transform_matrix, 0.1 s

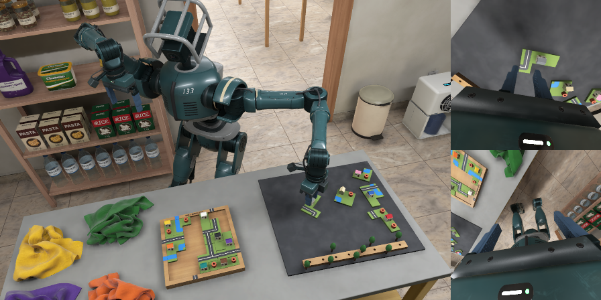R 350 -42 406, 0 0 -100, 0 -100 0, 110. L 219 625 90, 0 0 -100, -98 19 0, 32. Base. Camera 1008 798 1090, -60 -40 -69, -49 87 -8
right matrix: 1.000 0.000 0.000 0.350 0.000 -1.000 0.001 -0.042 0.000 -0.001 -1.000 0.406; gripper: 0.110
left matrix: -0.189 -0.982 -0.004 0.219 -0.982 0.189 -0.001 0.625 0.002 0.004 -1.000 0.090; gripper: 0.032
base: 0.000 0.000 0.000

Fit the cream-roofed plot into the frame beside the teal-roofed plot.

right matrix: 1.000 0.000 0.000 0.350 0.000 -1.000 0.001 -0.042 0.000 -0.001 -1.000 0.405
left matrix: -0.102 -0.995 -0.004 0.173 -0.995 0.102 -0.002 0.652 0.002 0.004 -1.000 0.089
